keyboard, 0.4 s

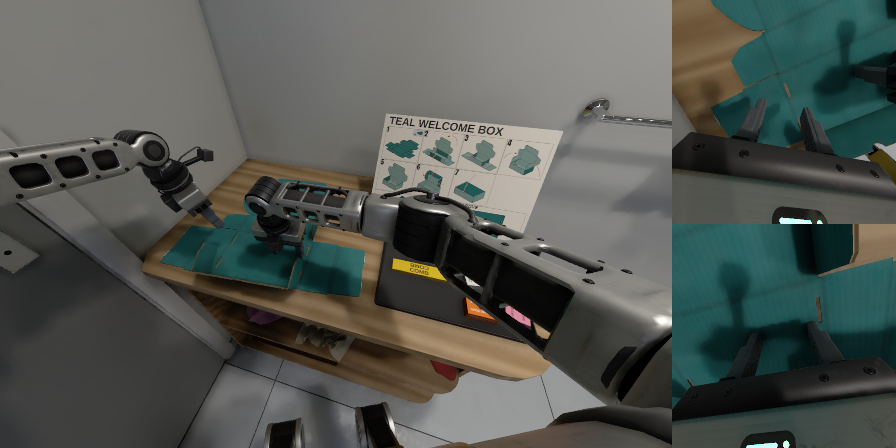R -128 477 363, 3 99 13, 98 0 -19, 60. L -310 394 407, 16 97 17, 69 1 -72, 46. Base. Head -8 46. Camera 493, 0 72 70, 100 0 0

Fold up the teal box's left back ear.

L> a22 f19 w62 i2 q30 l7 z4
